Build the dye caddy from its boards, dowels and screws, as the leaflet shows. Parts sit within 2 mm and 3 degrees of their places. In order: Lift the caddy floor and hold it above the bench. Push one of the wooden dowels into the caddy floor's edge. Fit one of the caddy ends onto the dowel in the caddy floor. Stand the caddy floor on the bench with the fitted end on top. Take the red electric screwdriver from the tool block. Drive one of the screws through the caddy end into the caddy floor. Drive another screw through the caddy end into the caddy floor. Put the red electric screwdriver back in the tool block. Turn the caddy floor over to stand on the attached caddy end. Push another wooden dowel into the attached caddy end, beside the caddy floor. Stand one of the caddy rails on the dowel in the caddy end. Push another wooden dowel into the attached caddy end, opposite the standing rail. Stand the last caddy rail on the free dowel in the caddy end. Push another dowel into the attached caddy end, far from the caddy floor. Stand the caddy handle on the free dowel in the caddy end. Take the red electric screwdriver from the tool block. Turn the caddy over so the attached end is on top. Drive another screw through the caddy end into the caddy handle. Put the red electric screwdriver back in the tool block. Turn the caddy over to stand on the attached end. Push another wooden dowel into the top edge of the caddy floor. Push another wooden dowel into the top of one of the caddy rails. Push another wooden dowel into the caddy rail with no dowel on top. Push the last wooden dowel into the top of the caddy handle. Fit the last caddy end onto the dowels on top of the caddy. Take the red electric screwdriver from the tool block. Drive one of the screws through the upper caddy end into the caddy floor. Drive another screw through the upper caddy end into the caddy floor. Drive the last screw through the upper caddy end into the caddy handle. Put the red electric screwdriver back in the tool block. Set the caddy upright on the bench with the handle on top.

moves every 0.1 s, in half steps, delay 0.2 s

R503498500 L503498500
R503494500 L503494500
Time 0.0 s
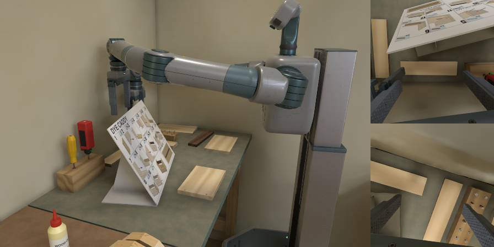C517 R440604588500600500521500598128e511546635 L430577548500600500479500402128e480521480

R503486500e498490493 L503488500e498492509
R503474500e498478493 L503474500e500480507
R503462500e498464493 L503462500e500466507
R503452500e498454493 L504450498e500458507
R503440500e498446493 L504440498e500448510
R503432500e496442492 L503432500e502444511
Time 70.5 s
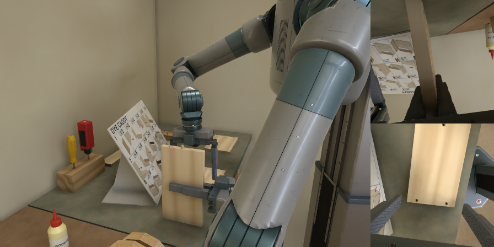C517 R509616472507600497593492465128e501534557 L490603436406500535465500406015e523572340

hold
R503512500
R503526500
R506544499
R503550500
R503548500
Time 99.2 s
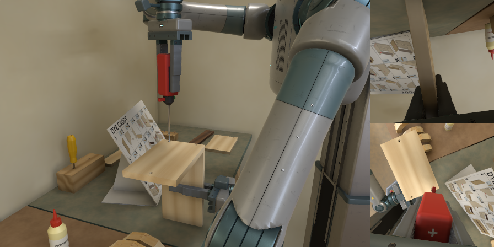C517 R489533437499600498437501578042e477478520 L490603436406501535465500406015e523572340

R502498501
hold
hold
R502500501
R502506501
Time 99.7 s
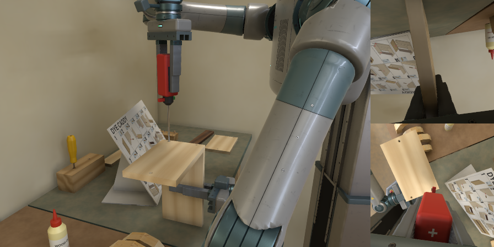C517 R489534437499600498437501578042e477478520 L490603436406501535465500406015e523572340

R502512501
R504518501
R503524502
R502528504
R502530504
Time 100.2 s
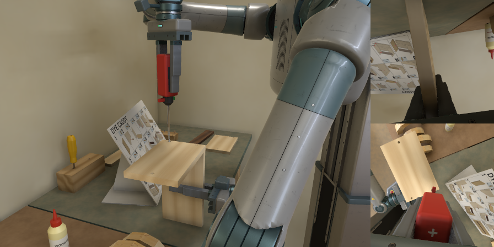C517 R489534436499600498437501578042e477479520 L490603436406500535465500406015e523572340

R504532505
hold
R502532504
hold
R500532503
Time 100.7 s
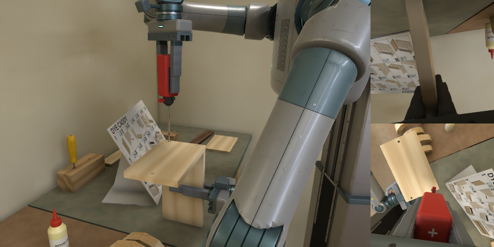C517 R489534436499600498437501577042e477479520 L490603436406500535465500406015e523572340

R500532503
hold
R500532503
hold
hold
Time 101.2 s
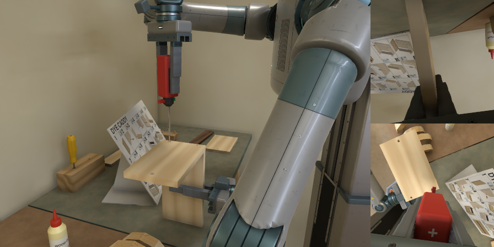C517 R489535436499600498437501577042e476479520 L490603436406500535465500406015e523572340

R500532503
hold
hold
R500532503
hold
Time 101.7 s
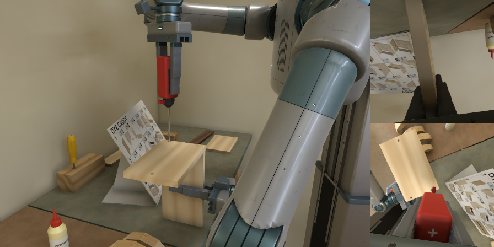C517 R489535436499600498436501577042e476480520 L490603436406500535465500406015e523572340

R500532503
hold
R500532503
hold
R500532503
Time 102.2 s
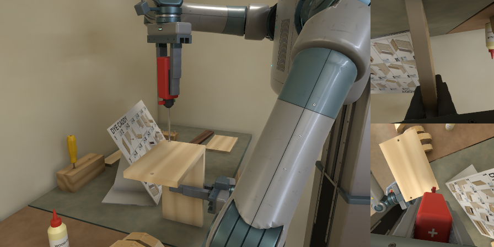C517 R489535436499600498436501577042e476480520 L490603436406500535465500406015e523572340

hold
R500532503
hold
R500532503
R500532503
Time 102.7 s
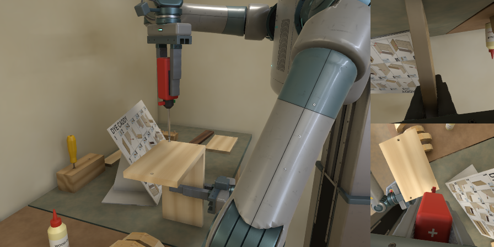C517 R489536436500600499436501577042e476480520 L490603436406500535465500406015e523572340

hold
R500532503
R500532503
R500532503
R500532503
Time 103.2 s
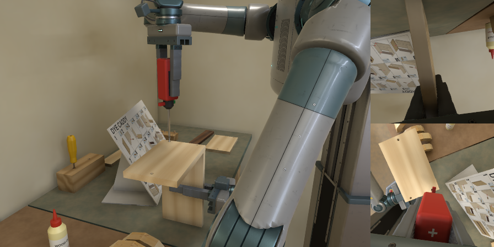C517 R489536436500600499436501577042e476481520 L490603436406500535465500406015e523572340

R500532503
R500532503
hold
R500532503
R500532503
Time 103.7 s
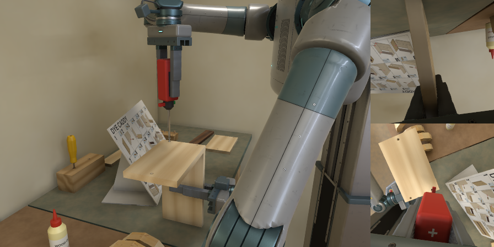C517 R489537436499600499436501577042e476481520 L490603436406500535465500406015e523572340

R500532503
hold
R500532503
R500532503
R500532503
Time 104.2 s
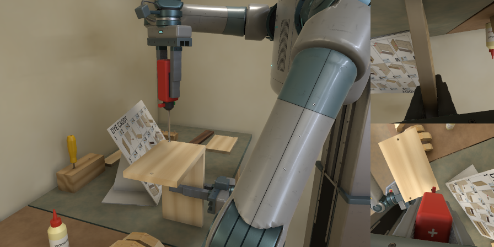C517 R489537436499600499436501577042e476481520 L490603436407500536464500407015e523572340

hold
R500532503
hold
R500532503
hold
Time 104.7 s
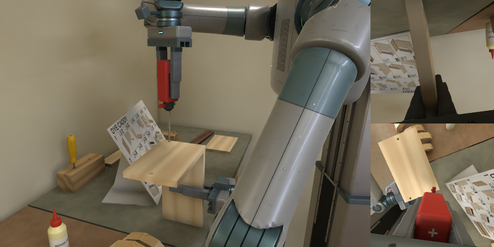C517 R489538436499600499436501577042e476481520 L490603436407500536464500407015e522572340

R500532503
hold
R500532503
R500532503
R500532503
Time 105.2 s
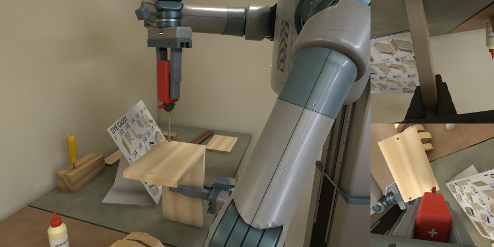C517 R489538436499600499436501577042e476482520 L490603436407500536464500407015e522572340

R500532503
R500532503
R500532503
R500532503
hold
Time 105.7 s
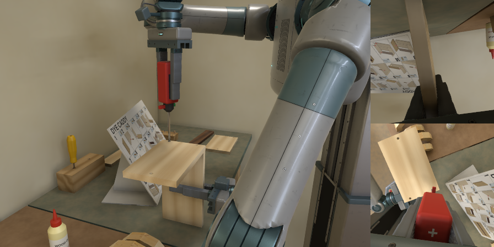C517 R489538436499600499436501576042e476482520 L490603436407500536464500407015e522572340

hold
R500532503
hold
R500532503
R500532503
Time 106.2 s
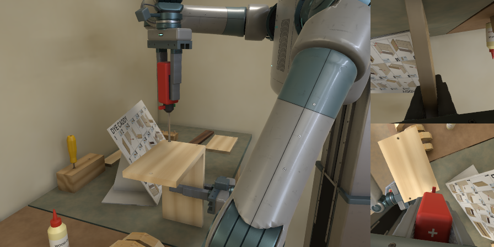C517 R489539436499600499435501576042e476482520 L490603436407500536464500407015e522572339

R500534503
hold
hold
hold
hold
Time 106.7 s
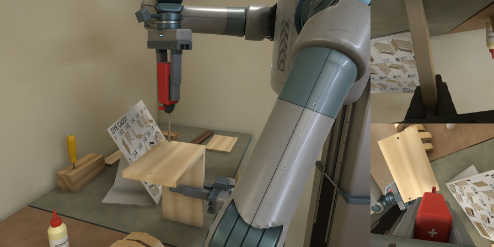C517 R489539436499600499435501576042e476482520 L490603436407500536464500407015e522572339

R500532503
R500534503
hold
hold
hold
hold
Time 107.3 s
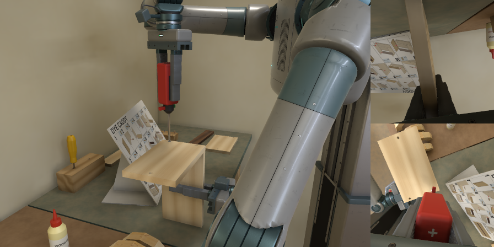C517 R489539436499600499435501576042e476483520 L490603436407500536464500407015e522572339

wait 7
R500518503
R500500503
R500476503500506503500
R501450506
R502434517
R504436535499498502500
R500462570499492502500
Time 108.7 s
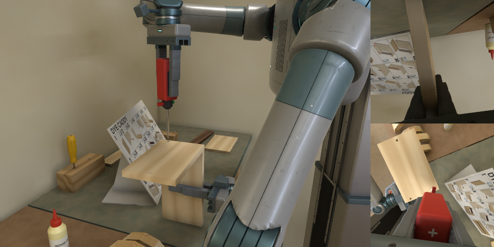C517 R488535437498600499437500578042e476480520 L490603436406501535465500406015e523573340

R498486606500488500500
R495514636500486500500
R495528654500486500500
R496538659500486500500
R496542659502486501500
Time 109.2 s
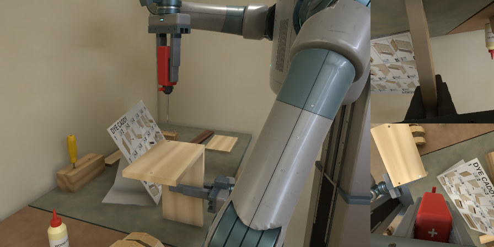C517 R487530456498600498432500573042e481477537 L490603436406501535465500406015e523572340

R496544659503486500500
R494544658503488500500
R494542658501488498500
R494540658500490500500
R496538659502490501500
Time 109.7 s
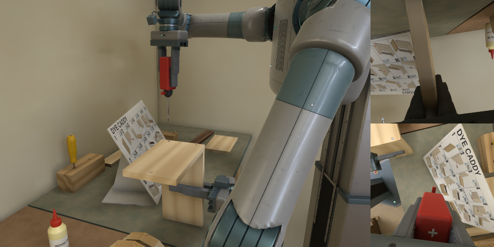C517 R486540491498600498425500566042e499488571 L490603436406501535465499406015e523572340

R496538659502490501500
R493538660502488501500
R493538660502488501500
R493538657502488501500e624498561
R494538658502490501500
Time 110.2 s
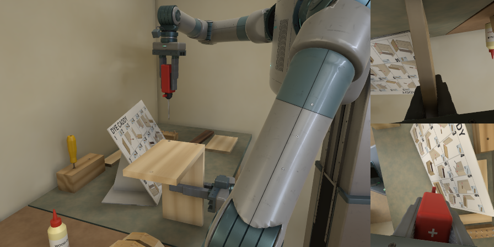C517 R484549527499600497420501559042e529494596 L490603436406501535465499406015e523572340

R493538657502490501500
R494538655502488501500
R494540655502488501500
R492542654502488501500
R492546654502488501500
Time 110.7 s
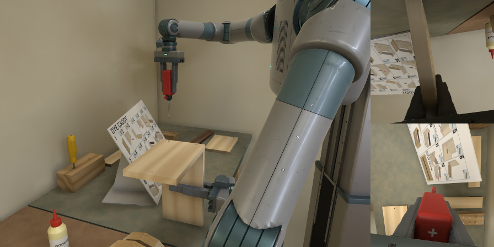C517 R482559562499600497415501552042e554494607 L490603436406501535465499406015e523573340

R492550651502486501500
R491556648503486502500
R492564641503486502500
R495574621503486502500e491510498
R495576594502488501500
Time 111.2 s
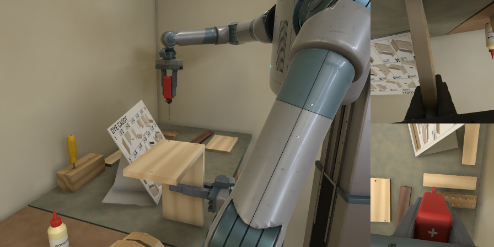C517 R481571596499600497410501544042e565495609 L490603436406501535465499406015e523573340

R497566558502492501500
R497548528502496501500
R498526506
hold
hold
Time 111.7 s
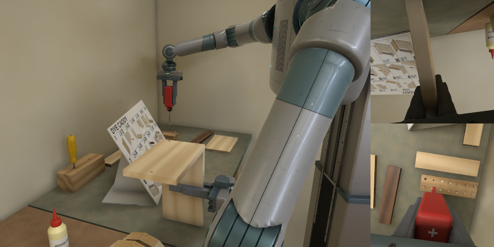C517 R480586613499600497407500537042e564497609 L490603436406501535465499406015e523572340

hold
hold
R500496497
hold
R501500496500498500500
R500508493500496500500
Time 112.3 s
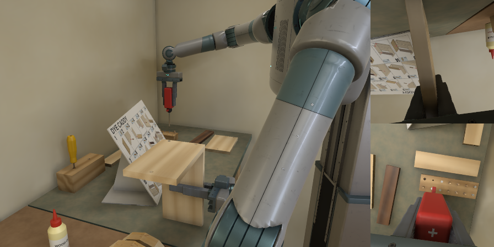C517 R480587613499600498407500537042e563498608 L490603436406501535465499406015e523573340

R500518490501496498500
R500522493
R501520496500498500500
R502516497
R502510497
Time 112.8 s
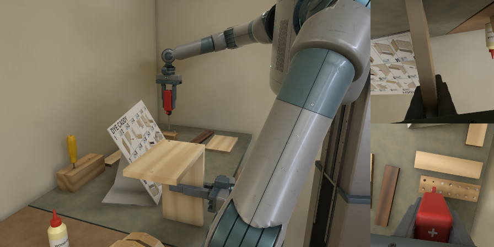C517 R479590612500600498406501535042e562499608 L490603436406501535465499406015e523573340

hold
hold
hold
hold
R500488497
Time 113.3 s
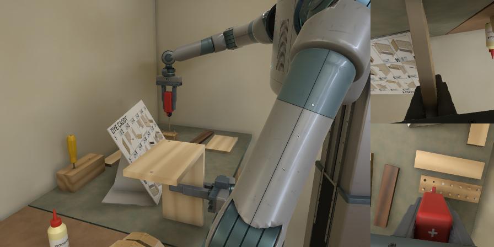C517 R480592612500600498406501535042e561500608 L490603436406500535465499406015e523573340

R501470498
R500446497
R502424497
R503410492
R505400486500502500500
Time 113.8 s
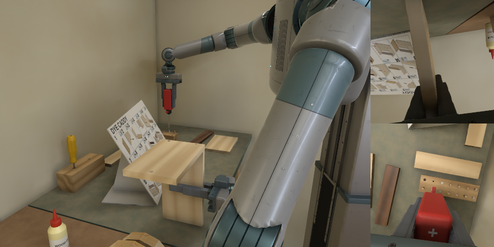C517 R479587612499600498406500535042e562499608 L490603436406501535465499406015e523573340

R508400463500510500500
R513404432500518500500
R517414398501524498500
R521424371501526498500
R523434352498526499500
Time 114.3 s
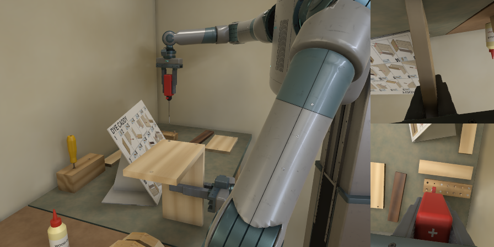C517 R480567605499600498409499541042e566494609 L490603436406501535465499406015e523573340

R525442346498526499500e481492498
R526448345498526499500e468490496
R527452343498524499500
R526456342498524499500
R525458339498522499500
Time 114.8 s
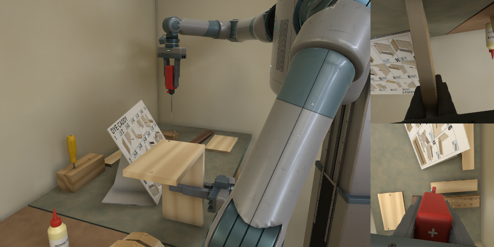C517 R485554574498600499419499558042e564492609 L490603436406501535465499406015e523572340

R525458339498522499500
R525460339498520499500
R528460339498520499500e381490456
R527462340498520499500e372486447
R528462339498522499500e363480433
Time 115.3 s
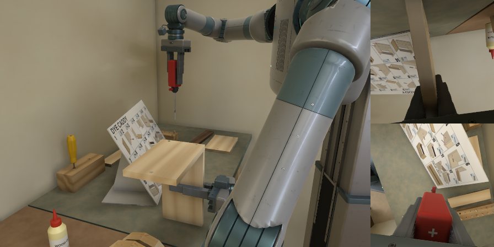C517 R490545540498600500430499571042e548492605 L490603436406500535465499406015e523572340

R527462338498522499500e353478415
R527460338498520499500e352468397
R527460338498520499500
R528462339498520499500
R528460339498522499500
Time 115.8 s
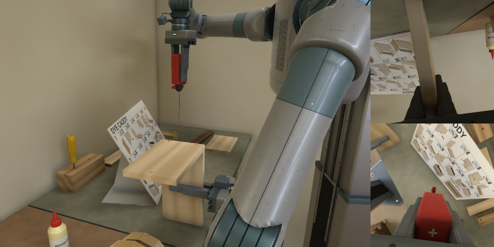C517 R495537506498600500442499581042e518487589 L490603436406501535465499406015e523572340

R528458339497522500500
R528458339497522500500
R528458339497524500500
R527460340498524499500
R527462340498526499500
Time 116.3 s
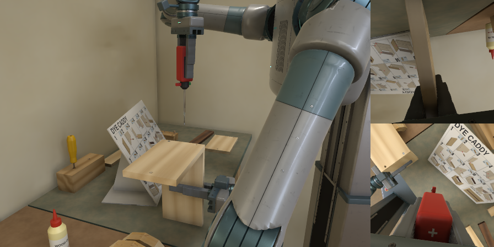C517 R501529471498600500456499590042e490476557 L490603436406500535465500406015e523573340

R527466343498528499500
R526478355497528500500
R523490375497528500500
R519506412497522500500
R512514444497514500500
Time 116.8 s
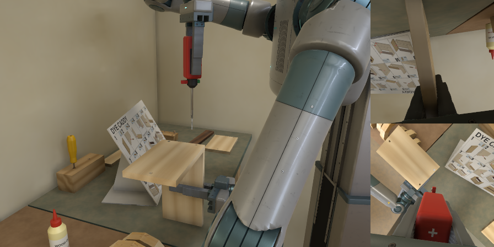C517 R506522438498600501475499597042e479463520 L490603436406500535465500406015e523573340

R506512475
hold
hold
hold
hold
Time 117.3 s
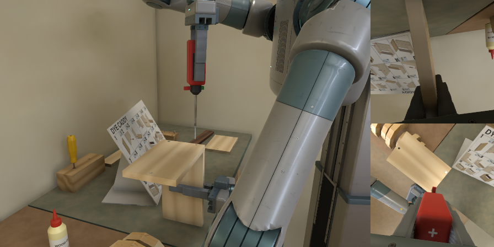C517 R507525428498600500483500599042e478462507 L490603436406500535465500406015e523573340

R505508504
R504518508
R504528508
R502530507
R505528504
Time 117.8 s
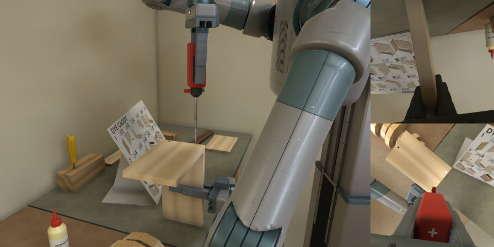C517 R507527429498600500483500599042e478463507 L490603436406500535465500406015e523573340

R503524502
R503522502
R505522504
hold
hold
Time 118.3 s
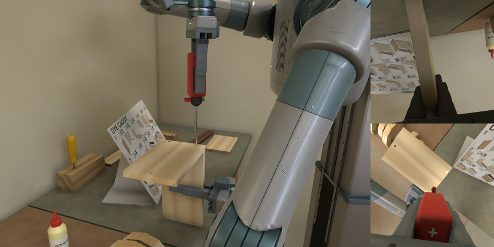C517 R507533429498600500483500599042e477467507 L490603436406500535465500406015e523573340

R505500504
R505500506
hold
hold
hold
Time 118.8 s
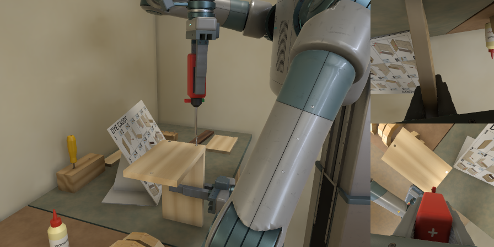C517 R508533429498600499483500599042e477467508 L490603436406500535465500406015e523573340

hold
R506498505
R508496506
R508500506
R506504505
hold
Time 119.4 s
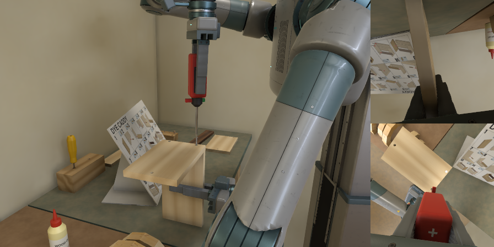C517 R508533430497600499483500599042e477467508 L490603436406500535465499406015e523573340

R503504502
hold
hold
hold
R503504502
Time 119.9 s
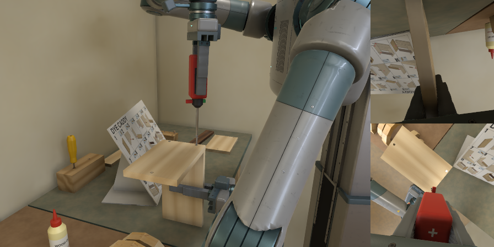C517 R508534430498600499483501599042e477468508 L490603436406500535465499406015e523573340

R503510502
R502516504
R502522504
R502526504501502498500
R502528504
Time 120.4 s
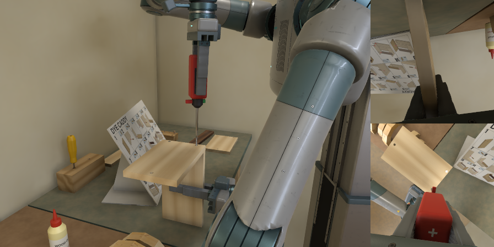C517 R508534430497600499483501599042e477468508 L490603436406500535465500406015e523573340

hold
R504528505
R504530505
hold
hold
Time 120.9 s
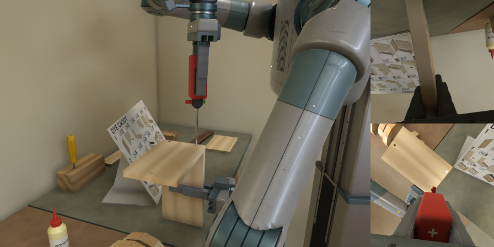C517 R508534430497600498483501599042e477468508 L490603436406500535465500406015e523573340

hold
R504528505
R504528505
R504528505
R504528505
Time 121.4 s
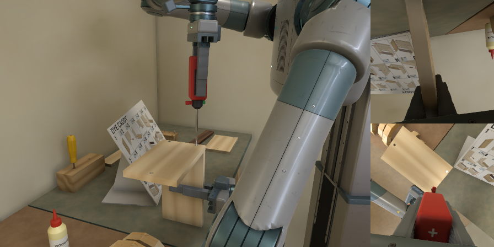C517 R508535430497600498483501599042e477468508 L490603436406500535465500406015e523573340

R504528505
R504528505
R504528505
R504528505
R504528505 L502498501498500499500
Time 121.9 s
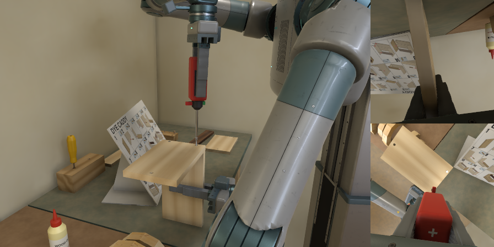C517 R508535430497600498483501599042e477469508 L490603436406500535465500406015e523573340

R504528505
R504528505
R504528505
R504528505
R504530505
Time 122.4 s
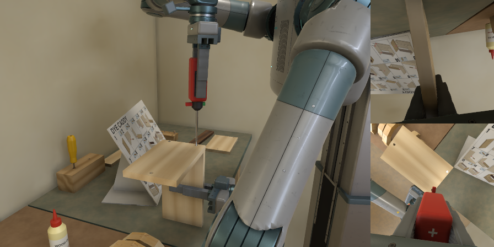C517 R508536430497600498483501599042e477469508 L490604436406500535465500406015e523573340

hold
hold
hold
R502528507
R504530505
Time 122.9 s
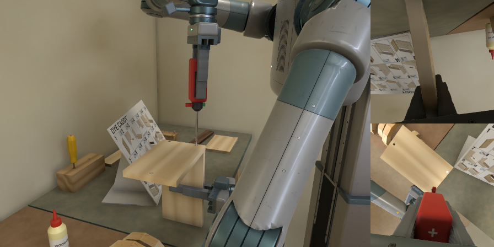C517 R508536430497600498483501598042e477469508 L490604436406500535465500406015e522573340

hold
hold
hold
R502530507
hold
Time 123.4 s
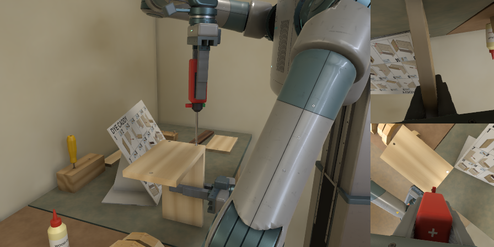C517 R508536430497600498483501598042e477470508 L490604436407501536464500407015e522572339

hold
R504530505
hold
hold
hold
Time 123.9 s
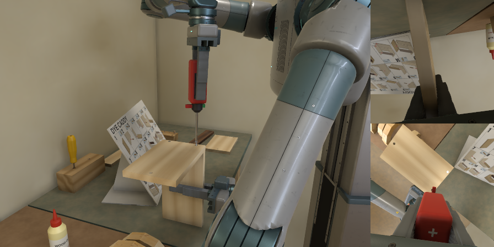C517 R508537430497600498482501598042e476470508 L490604436407501536464500407015e522572339

R504530505
hold
hold
hold
R504530505
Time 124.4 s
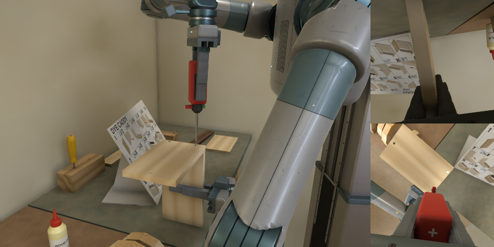C517 R508537430497600498482501598042e476470508 L490604436407501536464500407015e522572339

hold
hold
R504530505
hold
hold
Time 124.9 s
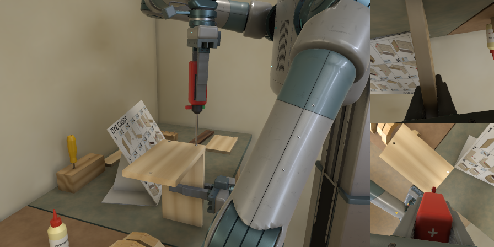C517 R508538430497600498482501598042e476470508 L490604436407501536464500407015e522572339

R504530505
hold
hold
R502530507
R504530505
